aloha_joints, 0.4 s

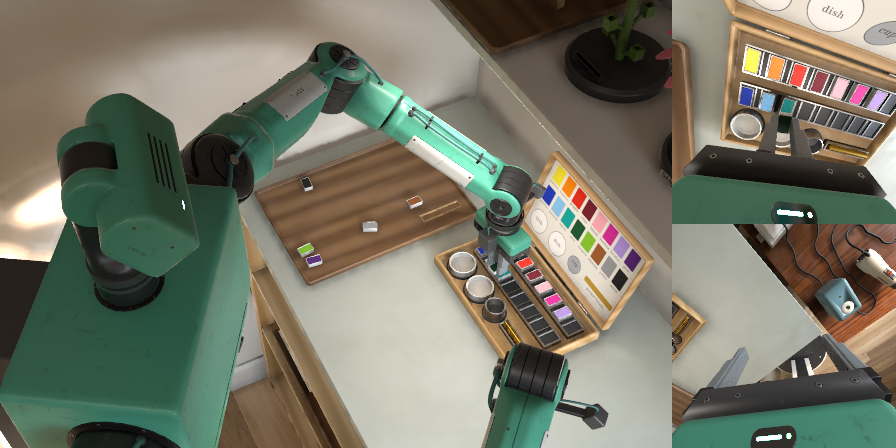R joints 62 9 -72 92 -117 103 -105, 541 51 237, 0 0 -100, 0 -100 0, 110. L joints 46 67 -73 85 75 -64 57, 525 525 62, 1 -1 -100, 62 -78 1, 18. Torso joints 843. Camera 400 -592 1509, -11 63 -77, 99 12 -4
[0.805, 1.171, -1.282, 1.479, 1.314, -1.116, 0.994, 0.16, 1.090, 0.165, -1.252, 1.606, -2.050, 1.794, -1.833, 1.00, 0.843]

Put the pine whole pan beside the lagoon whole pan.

[0.831, 1.077, -1.281, 1.395, 1.294, -1.141, 0.886, 0.00, 1.090, 0.165, -1.252, 1.608, -2.051, 1.795, -1.831, 1.00, 0.843]
